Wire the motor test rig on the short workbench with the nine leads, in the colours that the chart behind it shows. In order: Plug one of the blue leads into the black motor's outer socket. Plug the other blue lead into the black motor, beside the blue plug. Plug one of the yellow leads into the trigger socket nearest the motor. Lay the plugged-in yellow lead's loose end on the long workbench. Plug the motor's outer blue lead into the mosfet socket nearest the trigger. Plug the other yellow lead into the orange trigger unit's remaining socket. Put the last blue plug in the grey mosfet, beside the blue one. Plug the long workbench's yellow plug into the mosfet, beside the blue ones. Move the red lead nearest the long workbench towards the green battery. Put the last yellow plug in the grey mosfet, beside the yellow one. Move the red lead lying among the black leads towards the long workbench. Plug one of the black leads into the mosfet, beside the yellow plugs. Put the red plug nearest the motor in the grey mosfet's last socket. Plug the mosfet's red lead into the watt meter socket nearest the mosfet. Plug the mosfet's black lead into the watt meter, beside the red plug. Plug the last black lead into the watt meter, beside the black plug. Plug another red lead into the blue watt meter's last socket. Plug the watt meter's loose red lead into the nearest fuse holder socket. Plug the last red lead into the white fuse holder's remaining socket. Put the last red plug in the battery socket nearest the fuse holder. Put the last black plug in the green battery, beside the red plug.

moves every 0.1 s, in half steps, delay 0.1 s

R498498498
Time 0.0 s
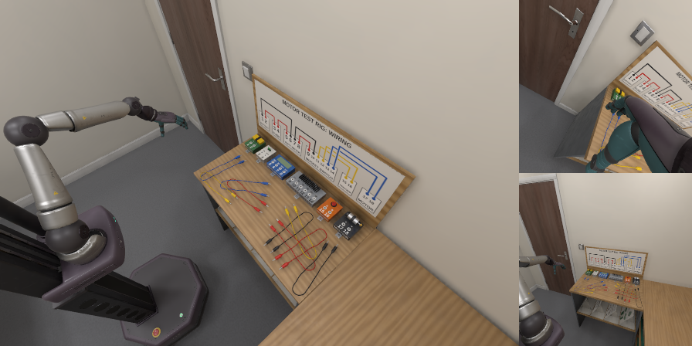C553 R378696475500600500583500556096t515488623i521606624m504606625r487607622l472604602e314612386

Rm500498500
Ri498500500m500481499r500489501l500498501
Ri496500500m500456485r500458494l502476507
R501498496i495500500m502444462r502436467l506446496
Rm502458456r503448447l507438468
Ri498500500m502481468r502475456l504461454
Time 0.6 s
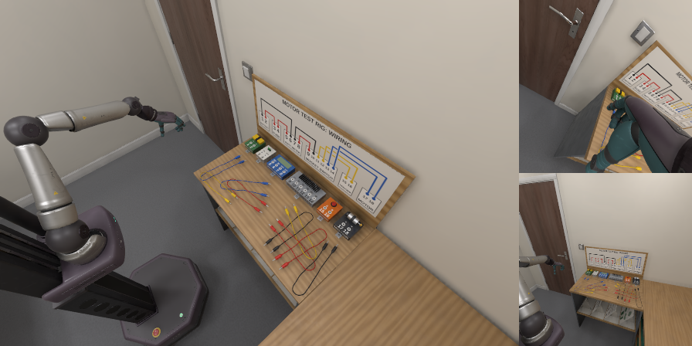C553 R378696475500600500583500556073t515488623i516605624m505548592r489543592l477551599e314612386

Rl502488462
Rm500499493
Rm500500495r500501495l501501494
Rr500500498l500500498 B503498501
Rr500500498 B510494502
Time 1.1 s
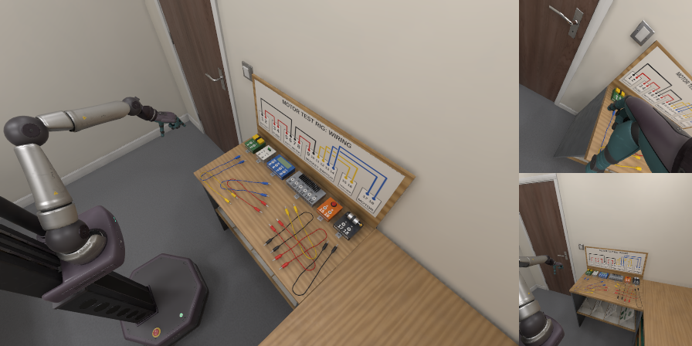C553 R378696475500600500583500556072t515488623i516605624m506544575r490540568l479539560e315612386

Rr500500498 B521488504
Rr500500498 B532481506
Rr500501499 B542476507
R504500499r500501499 B549472509
B554469510
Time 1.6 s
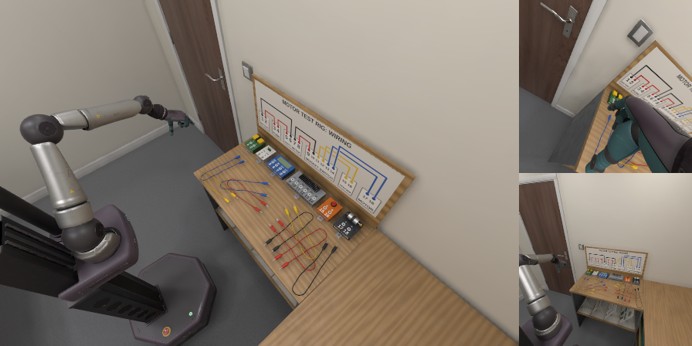C553 R395695477500600500582500558072t515488623i516605624m506544574r490540566l478539560e333612387

B557467511
B559466511
B558467511
B555468510
B549471509
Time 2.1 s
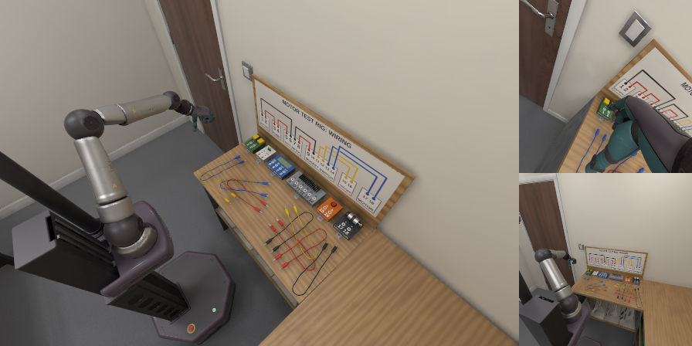C553 R423696483500600500579500561072t515488623i516605624m506544574r490540566l478539560e365612390

B542475508
B534481506
B524487504
B513493502
hold
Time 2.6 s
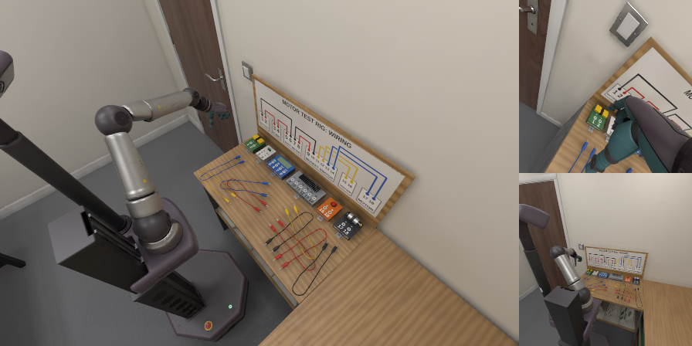C553 R438696487500600500578500562072t515488623i516605624m506544574r490540566l478539560e381612393

hold
hold
hold
hold
hold
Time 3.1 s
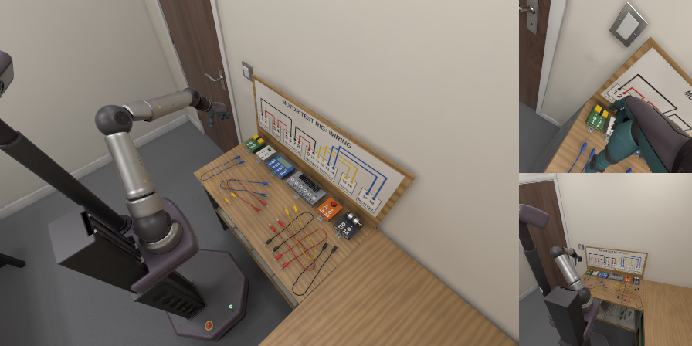C553 R438696487500600500578500562072t515488623i516605624m506544574r490540566l478539560e381612393

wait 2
R501488496e499492502
R501472496e499474502
R501452498e500456500
R499440498e500446500
R499438498e500444500
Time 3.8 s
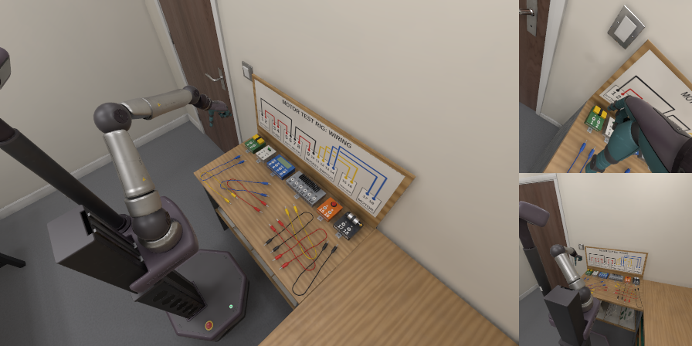C553 R438691487500600500578500562072t515488623i516605624m506544574r490540566l478539560e382606393

R499446496e499448504
R499464496e499464504
hold
hold
hold
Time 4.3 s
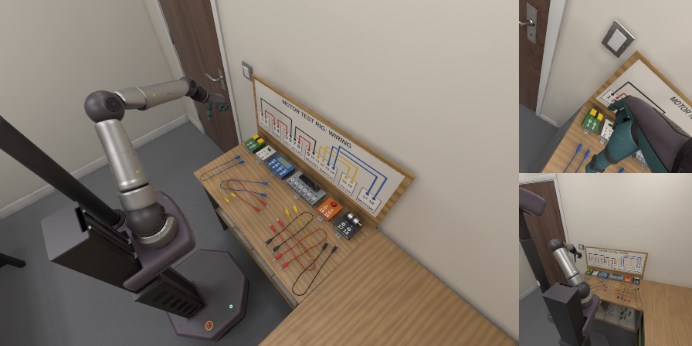C553 R438683487500600500578500562072t515488623i516605624m506544574r490540566l478539560e381599393

R502496492502508501500t500503501i500497501
R506494487504520501500t500512501i499489501
R509496475507540504500
R514498462509556505500t500512500i500487497
R522504450511570505500t500509496i500487489
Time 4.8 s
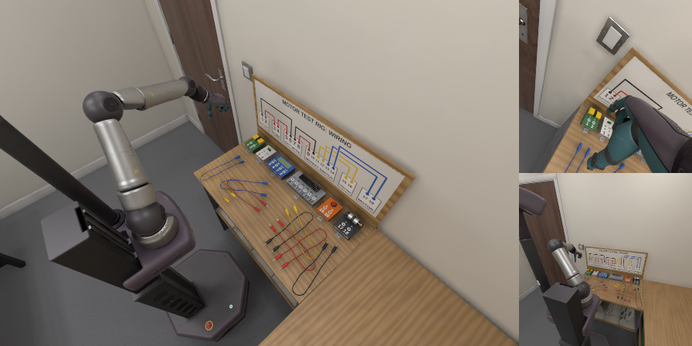C553 R439683485499600502586500552055t515499624i515594625m506544574r490540566l478539560e378600393

R527512439514578504500t500511490i501485483
R532522428514582502500t501512483i501489486
R536530421514582502500t500509486i501490493
R540540414515582500500t500511491i501490498
R543548410515582498500t501511497i502489500
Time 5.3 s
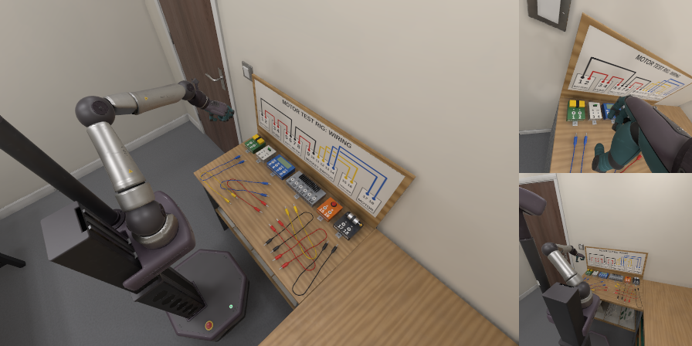C553 R445687473500599512600500501028t516516608i516574608m506544574r490540566l478539560e368606395

R545556404514582495500t502511499i501495500
R546562401514582495500t501506500i500499500
R549568397512582493500t500501498i501495497m500500499r500500499l501500499
R551574396512582493500t499497500i500498500m501500500r501500500l501500500
R552580394511582491500t500501500m500500501r500500501
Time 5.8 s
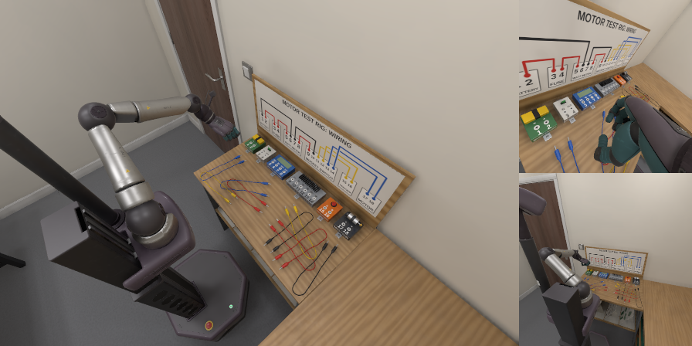C553 R454699454512597519585500447013t517526606i518565607m506544574r490540566l479539559e363617402

R552584394509584490500m500500501r500500501
R551586396508582488500t501504500
R551586398506582487500t501506498i501493497m500500498r500500498l500500499
R548588399506582487500t500502500i500499500m500500499r500500499l499500500
R547588403504582486500i500501500m500500501l499500500
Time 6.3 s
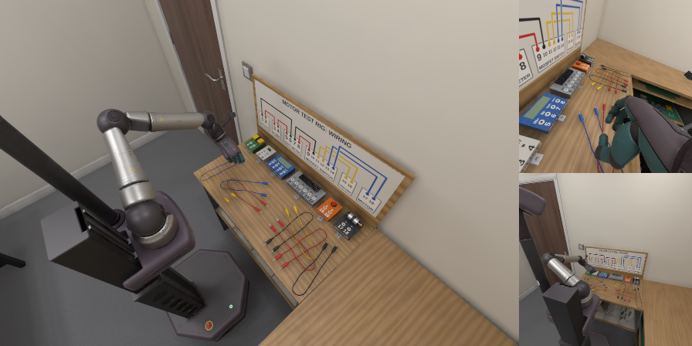C553 R466716434529595513542499409007t518530606i518562607m506543573r490540566l479539559e367633413

R546590409502582486500m500500501r500500501l500500501
R544588415502582486500l501500500
R540586422500580485500e580596543
R536580429500578485500
R530574438497574487500
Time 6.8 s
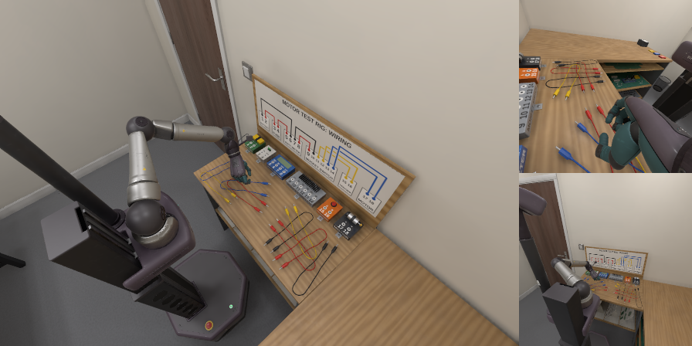C553 R475734416541591494486500401009t517530606i518565608m506543574r490540566l479539560e382651423

R526564449497568489500
R521556460496560491500
R517546469496552493500
R510534478497540495500
R507522483497528497500
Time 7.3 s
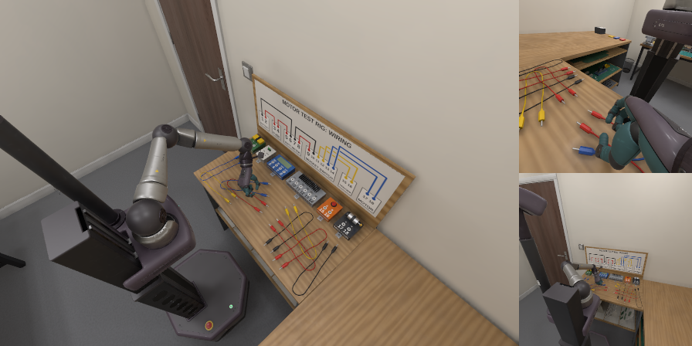C553 R480746407541587473445500417009t517530606i518565608m506543574r490540566l479539559e398663426

R505512491499516498500
hold
R501502496
hold
hold
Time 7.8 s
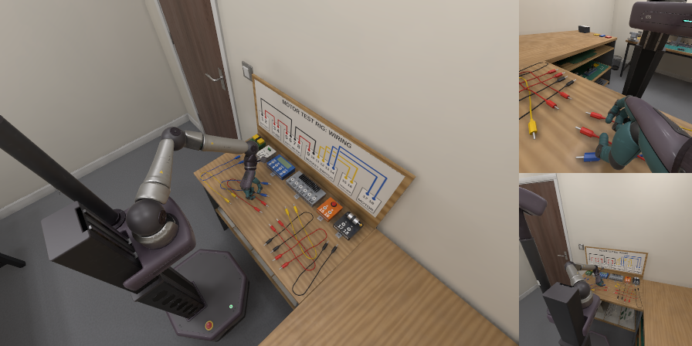C553 R481748405539586468437500422009t517530606i518565608m506543574r490540566l479539559e401664426

hold
hold
R499498496
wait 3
R507502491500502500500
R514508485500504500500
R528520474500506500500
R536528468502508501500
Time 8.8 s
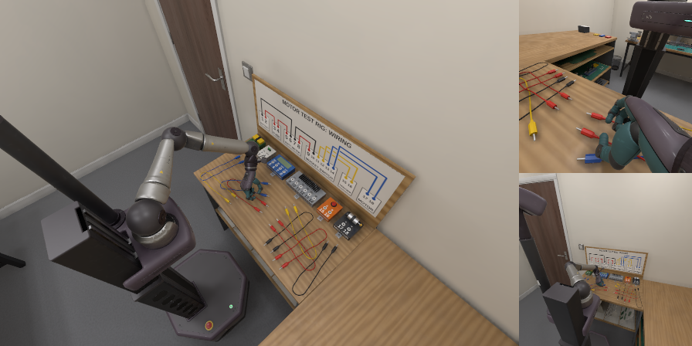C553 R482749404539586467436499423009t517530606i518565608m506543574r490540566l479539559e403665425

R535536470
R528538474502506501500
R517538484
R508532492500502500500
R504524495
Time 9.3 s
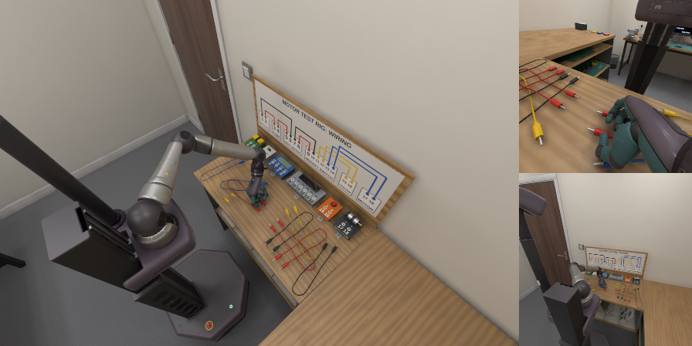C553 R487756399537587466433500426009t517530606i518565608m506543574r490540566l479539559e410670425

R501516498
hold
hold
hold
Rt500499500
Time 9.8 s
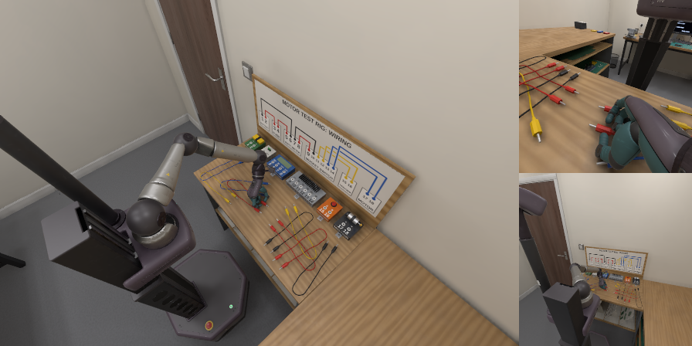C553 R488759399537587466433500426009t517530606i518565608m506543574r490540566l479539559e411672424

hold
hold
Rt500505500i500495500
hold
hold
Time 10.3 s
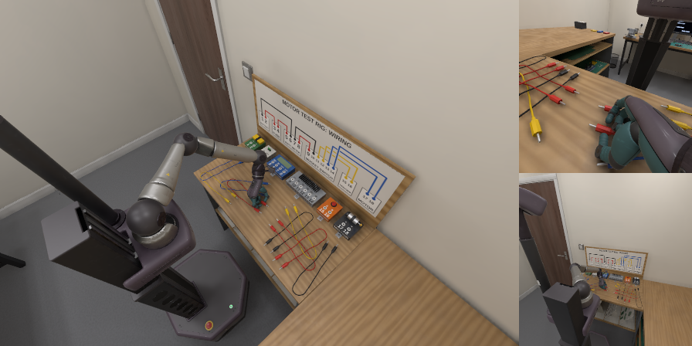C553 R488759399537587466433500426007t517531607i518563608m506543574r490540566l479539559e411672424

Ri501495500
Ri501495500
Rt500498499i500499499
Rt500501498i500498498m500500499r500500499l500500499
Rt501505497i501496497m500500497r500500497l500500497
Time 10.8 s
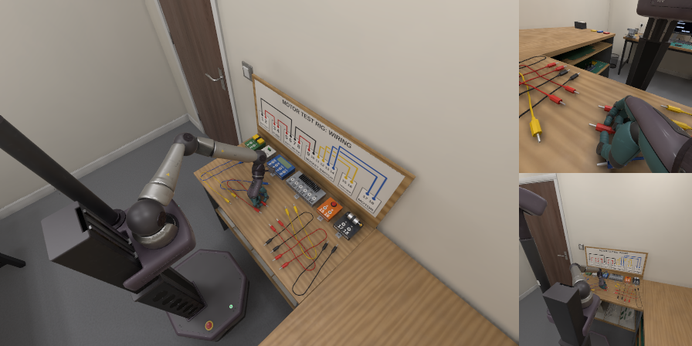C553 R488759399537587466433500426003t517532606i518558608m506543574r490540566l479539559e411672424

R499496496t501507497i501495497l501500497
R499490496t501507497i501493497m500500497r500500497
R499480498m500500497r500500497l501501497
R501470498t501507497m500500497
R501460498m500500497r500500497e487484503
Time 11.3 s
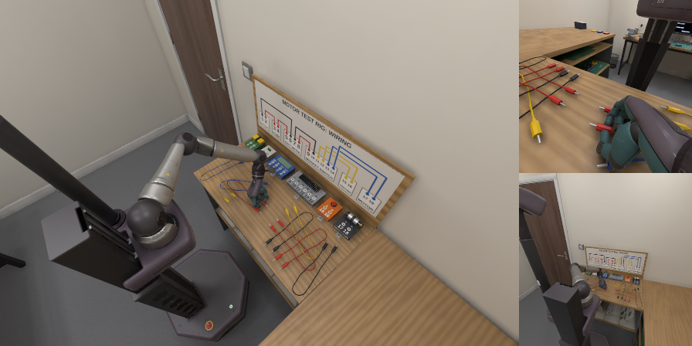C553 R488757399537587466433500426001t518534606i518558607m506543570r490540562l479540555e410670425

R501452498m500500497r500500497l500500498e485478502
R500450500500498500500
R503450505500496500500m500500497r500501497l500500498
R511460513500490500500
R521468529500480500500
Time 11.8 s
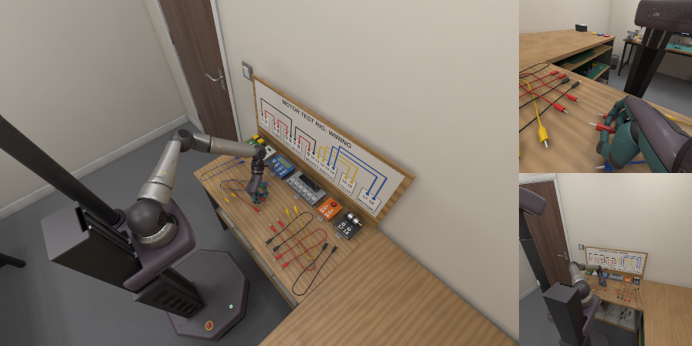C553 R488748400537587467434500425001t518534606i518558607m506543565r491541558l479540552e408665425

R530474543500470500500m500501498r499501499l500501499
R537480556500464500500
R541484561500460500500
R543488562500458500500t500507497m500501499r500502499l500501499
R539496554501460498500
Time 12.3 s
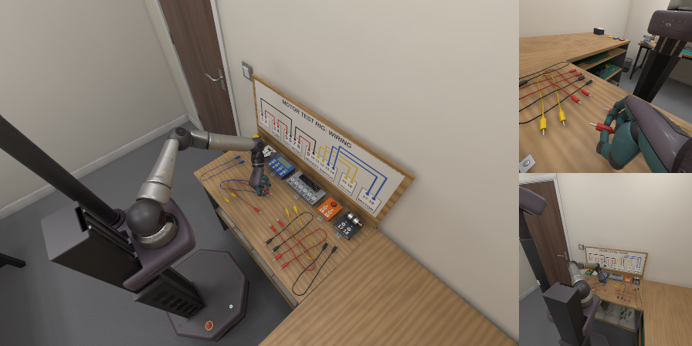C553 R495744410543587475451499413002t518534606i518558607m506544563r490542557l478541551e407665425

R533508546501468498500
R522524533501478498500
R514540518500486500500
R507550506
R502554501
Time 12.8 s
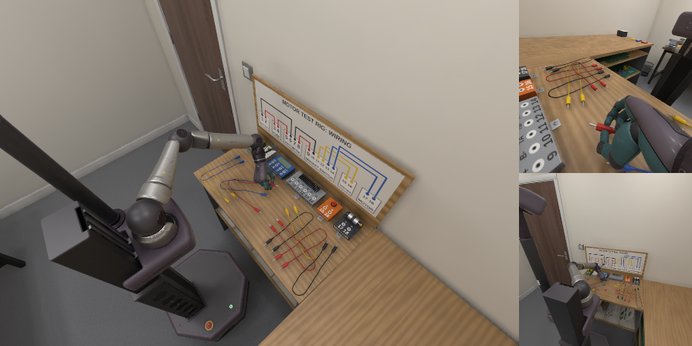C553 R500748418547586483468499405002t518534606i518558608m506545562r490543556l478542550e408669425

R499548498
R499542498
R499530498
R499520496
R501510498
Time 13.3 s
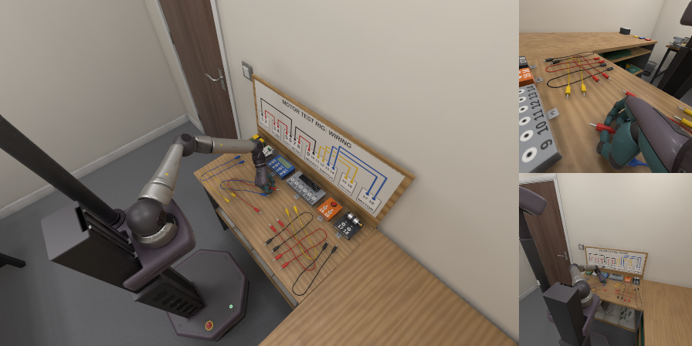C553 R500757418548586484469499405002t518534606i518558608m506545562r490543556l478542550e409674424

R501504498
hold
hold
hold
Rt500503498i501496498
Rt500501500i500499500
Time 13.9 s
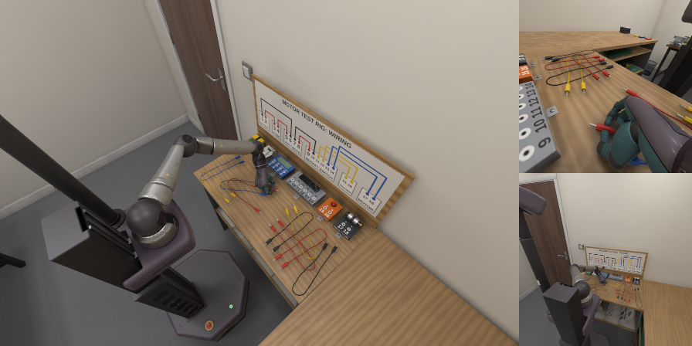C553 R500758418548587484469499405002t518534606i518558608m506545562r490543556l478542550e410674424

Rt500498500i500502500
Rt500495500i499504500
Rt500495501i499505500
Rt500497500m500499502r500499501l500499501
Ri500503500m500499506r500499502l501497503
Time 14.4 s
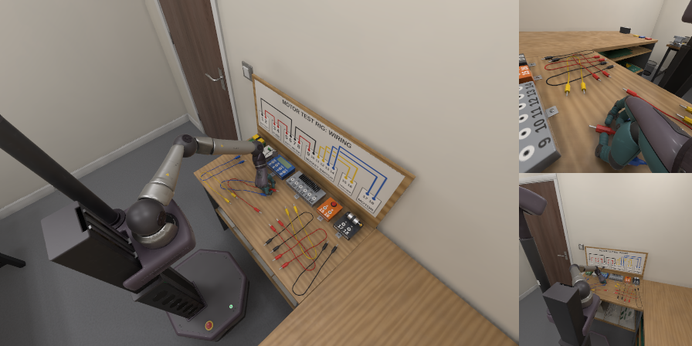C553 R500758418548587484469499405010t518529607i518563608m506545563r490543556l478542551e410674424

Rr500498506l500499504
R499496498m500500506r500499504l500499503
R499488498m500500506r500497504l500500506
R499474498r500499505e493488502
R501458498m500499504e487482503
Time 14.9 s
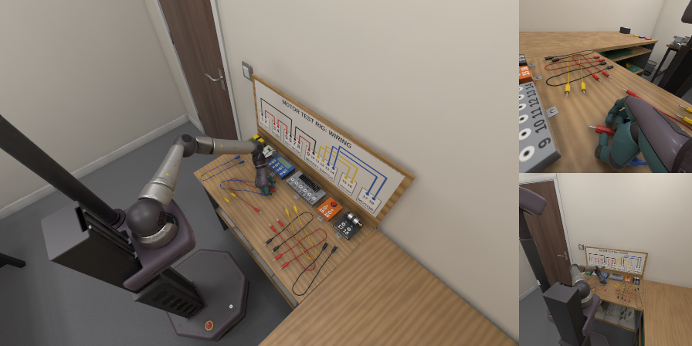C553 R500756418548587484469499405010t518529606i518564608m506544572r490539563l478539558e409673424

R501450498r500501503
R499452496m500500501
R499464498r500500501
R499476496
R501488498
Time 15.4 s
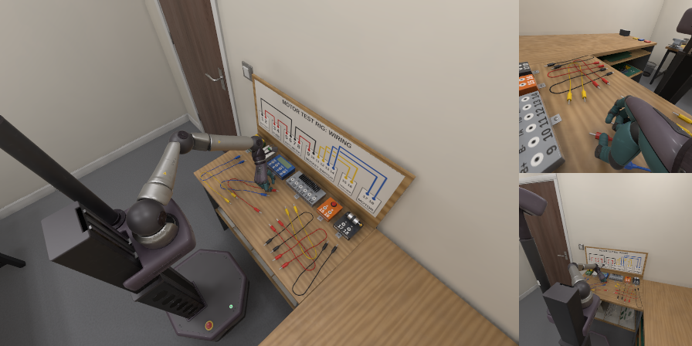C553 R500748418548587484469499405010t518529606i518565608m506544574r490540566l478540559e407669425

hold
hold
hold
R494490500500498500500
R486480505500494500500
R473466515502490501500
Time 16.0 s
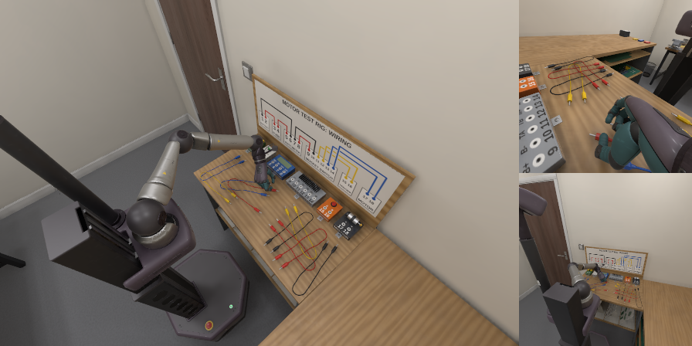C553 R500747419548587484470499405010t518529606i518565608m506544574r490540566l478540559e406668425

R463456523502486501500
R452452532500484500500
R446452537500486500500
R441456540500490500500
R443462540500494500500
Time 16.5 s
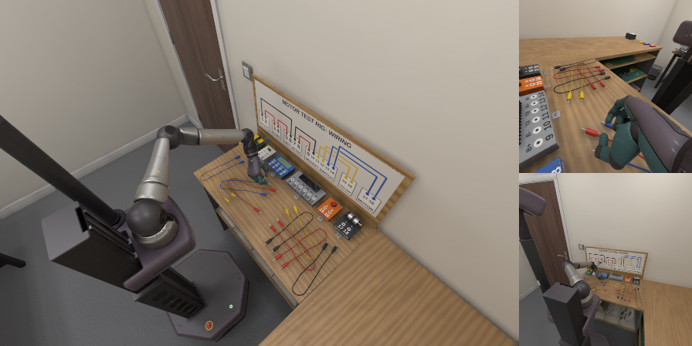C553 R491738426549587490479500402010t518529606i518565608m506544574r490540566l478540559e395661425

R454472531
R467482522
R480490513
R488494505
hold
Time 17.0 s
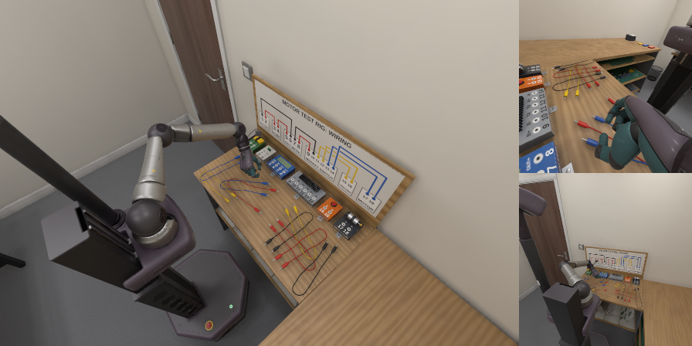C553 R484734431549587490481499402010t518529606i518565608m506544574r490540566l478540559e390658425

hold
hold
R503510497500496500500
R507522496500490500500
R512544493500482500500
R517560490500474500500
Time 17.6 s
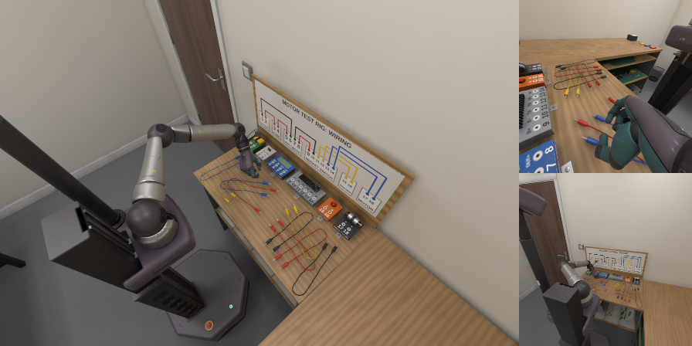C553 R485737431549587492485499401010t518529606i518565608m506544574r490540566l478540559e389660425

R522574489500470500500
R524578490502468501500
R519576491502472501500e492550498
R514568494502478501500e494548498
R510554494501486498500e497540497
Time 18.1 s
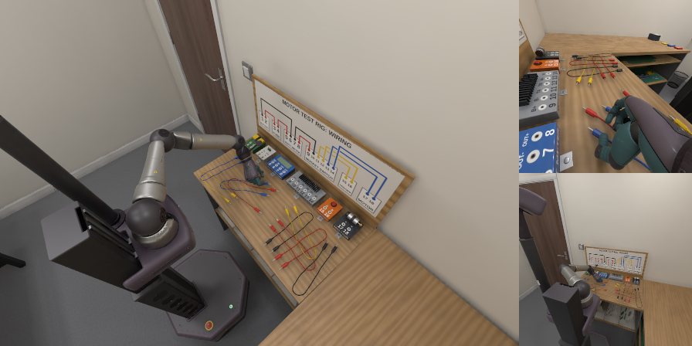C553 R489752430550587502504500400010t518529606i518565608m506544574r490540566l478540559e388668425

R505544497
R503528497
R499518498
R499510496
hold
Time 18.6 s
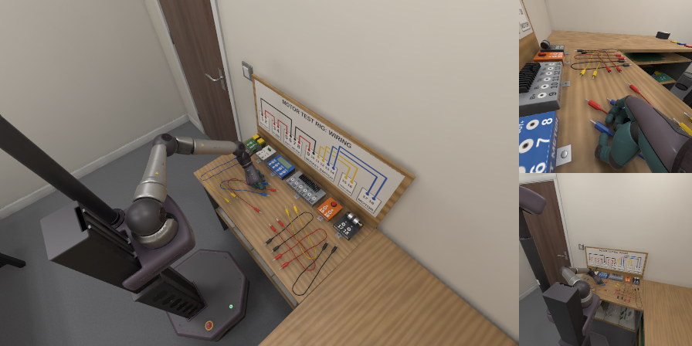C553 R490759429550586503507499400010t518529606i518565608m506544574r490540566l478540559e389673425

hold
hold
Rt500505500i500495500
hold
Ri501495500
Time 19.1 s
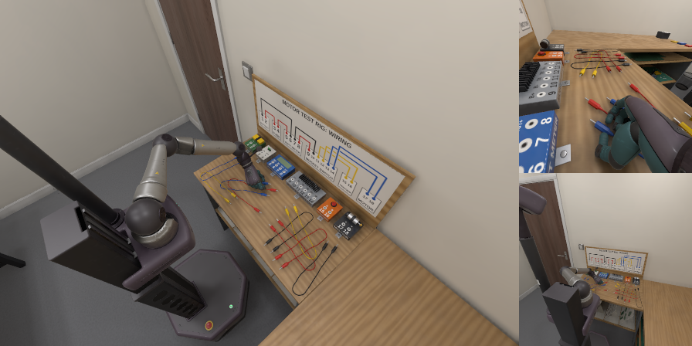C553 R490759429550586503507500400005t518532606i518561608m506544574r490540566l478540559e389673425

Ri501495500
Rt500498500i500499499
Rt500501499i500496498m500500499r500500499
Rt501505497i501493496m500500497r500500497l501500498
Rt501508496i502492496
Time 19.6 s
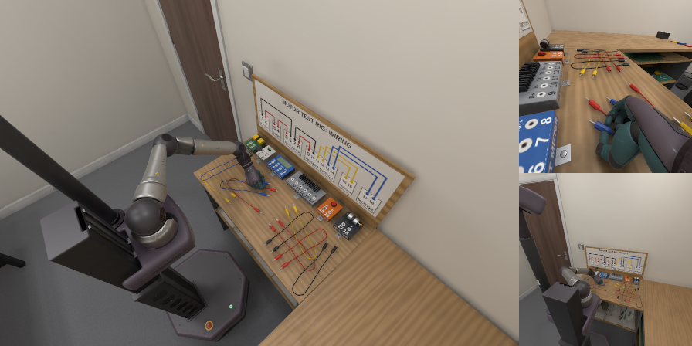C553 R490759429550586503507500400002t518533606i518558607m507544573r490540565l478540559e389673425

Rt501507497m500500497r500500497l501501497
R499490498i501492497m500500497r500500497
R499480498m500500497r500500497l500500498
R501466498t501507497m500500497r500500497l500500498
R501460498m500500497r500500497l500500498
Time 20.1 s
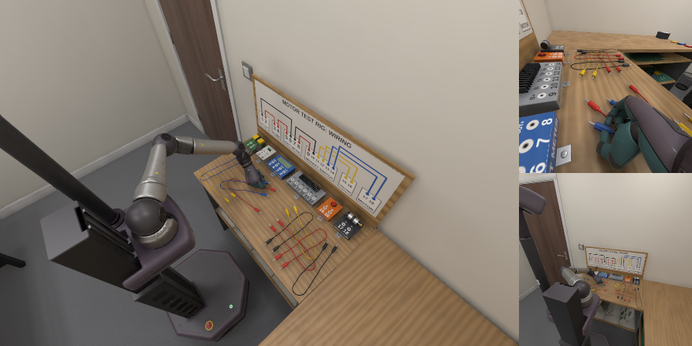C553 R489757429550586503507500400001t518534606i518557608m507544568r490540561l479540555e388671425

R501466498
R501476498m500500497r500501497l500501498
hold
hold
Rm500501498r499501499l500501498
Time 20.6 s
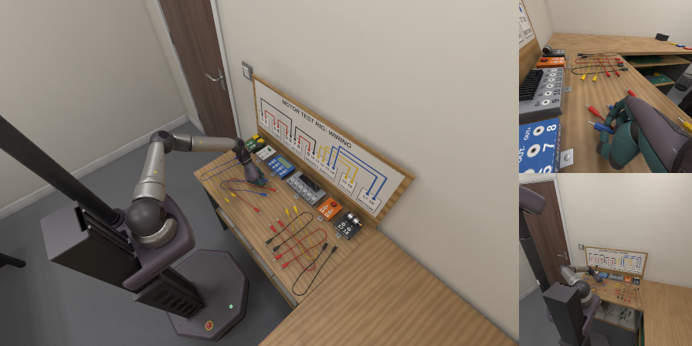C553 R490752430550586503507500400002t518534606i518557608m507544564r490541557l478542552e387668425

hold
hold
R502494494500490500500t501511494i503489493r500502499
R504490493500478500500t501512494i503488493
R510482486500458500500t501513494i501487493
R515476483500442500500
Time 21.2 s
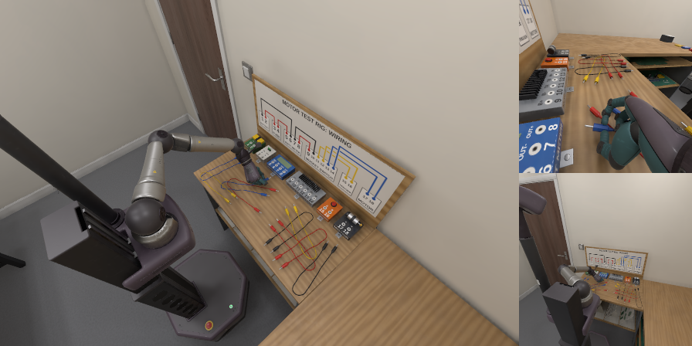C553 R490751429549587508517499401001t516534606i527555608m507545563r490543556l478542550e385666425

R523472477500428500500t504513493i494489493
R528472474500420500500i496488492
R533472472500416500500
R536472468500416500500
R538472467500416500500
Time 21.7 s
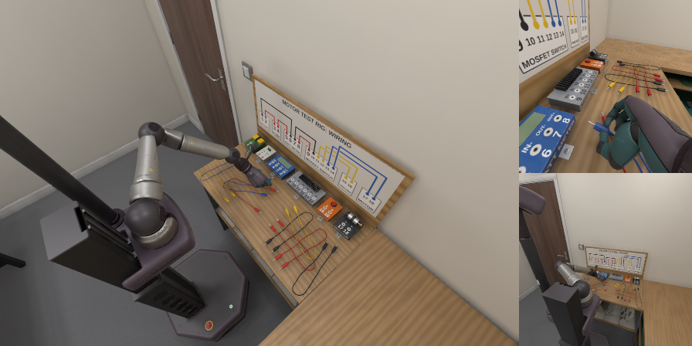C553 R496746426538587532565500424002t519534607i518557609m507545563r490543556l478542550e385651424

R541472465501416498500
R543474464501414498500e688370444
R545474465502414499500e700388422
R547476465502414501500e700412406
R549476466504414501500e689434394
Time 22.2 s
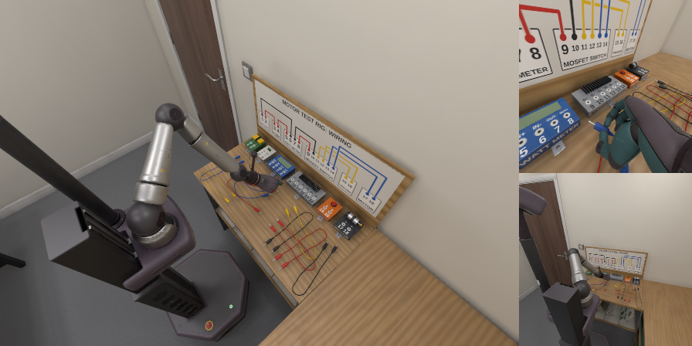C553 R504742419515587547596499472002t519534607i518557609m507545563r490543556l478542550e420627413

R552476462504414501500e673456390
R554478461504414501500e655476389
R557478458502414501500e636494396
R560482454501414502500e619516408
R563484453499414502500e604534423
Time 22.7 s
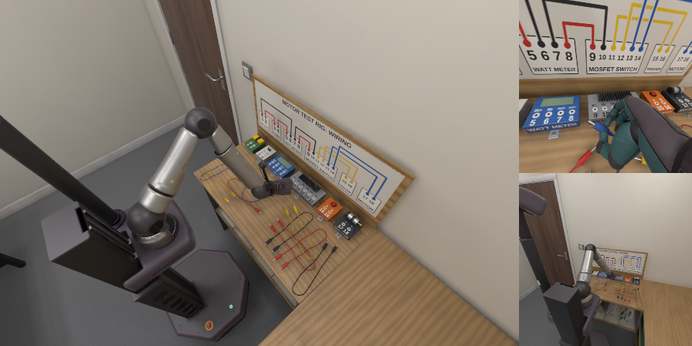C553 R513738413486587548595499530002t519534607i518557609m507545563r490543556l478542550e450622393

R564486449498414501500e593550434
R562488449495416496500e581558446
R560488448492418492500e570564455
R559490452487420486500
R558490456485420479500
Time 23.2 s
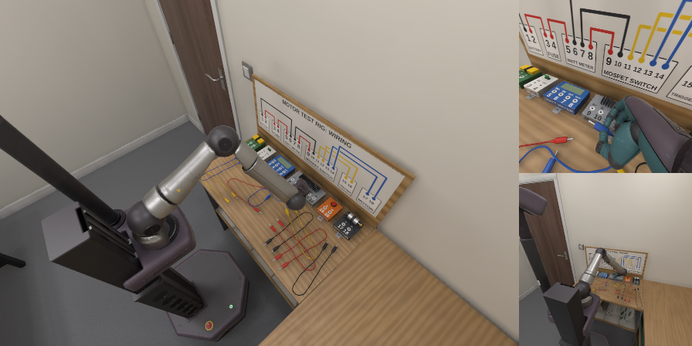C553 R525735403465589529563499578002t519534607i518557609m507545563r490543556l478542550e465632383

R557490458485422473500
R555490457486422469500
R555490457491424466500
R556492455493426465500
R563492453497436460500
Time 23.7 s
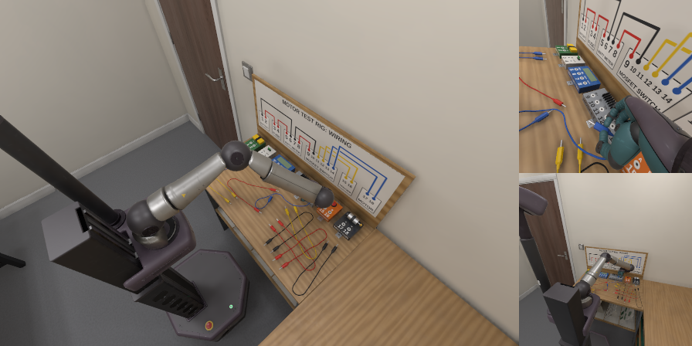C553 R537734394476597504513499599002t519534607i518557609m507545563r490543556l478542550e473643377

R571492445498450454500
R584492434501468444500
R595496425503484437500
R603496418505494429500
R606500415506500425500
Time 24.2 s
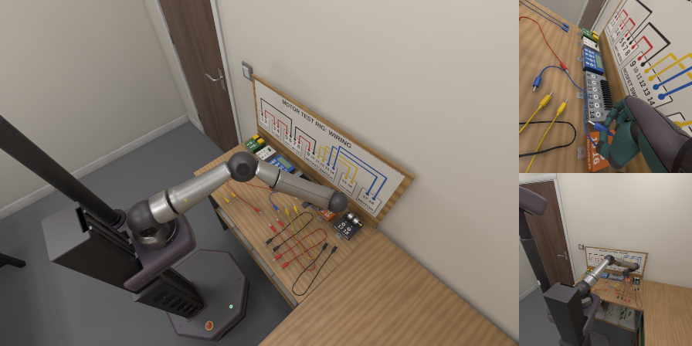C553 R556733381513599502489499599002t519534607i518557609m507545563r490543556l478542550e477645369

R604502416507500421500
R599508419508500419500
R589510427508500419500
R576512436509502424500
R558514447506502431500
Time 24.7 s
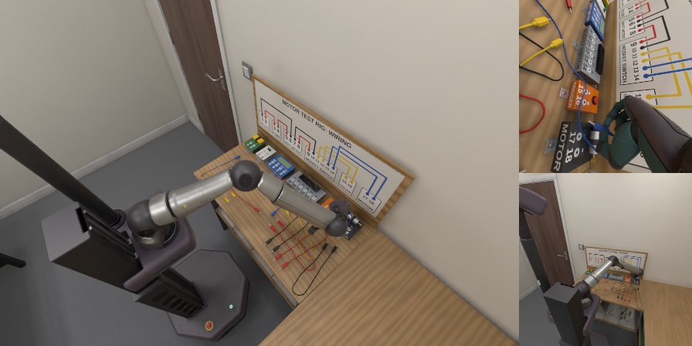C553 R577734366562578508488500599002t519534607i518557609m507545563r490543556l478542550e480645359

R544514460506502439500
R528510473504502454500
R517506484503502468500
R507502491501502482500t500515492i503486491
R503500497501500490500
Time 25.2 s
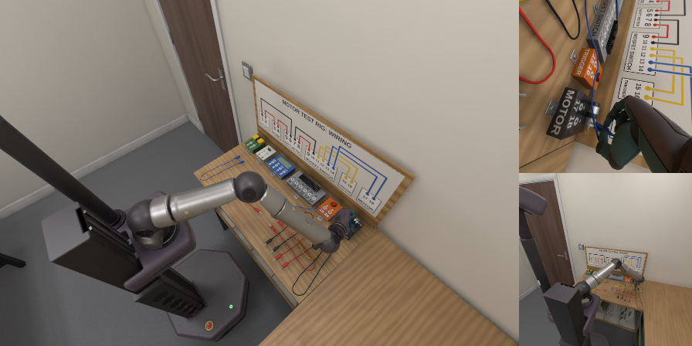C553 R585735361583555509490500599002t519534607i518557609m507545563r490543556l478542550e482649353

hold
hold
hold
hold
hold
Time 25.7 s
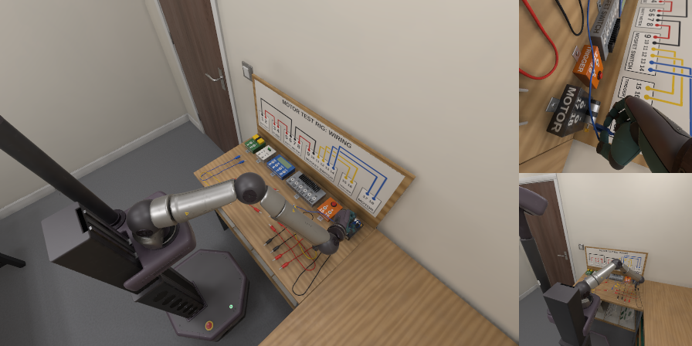C553 R585735361584554509490500599002t518534607i519557609m507545563r490543556l478542550e483649352

R496498501
R495498503
hold
hold
hold
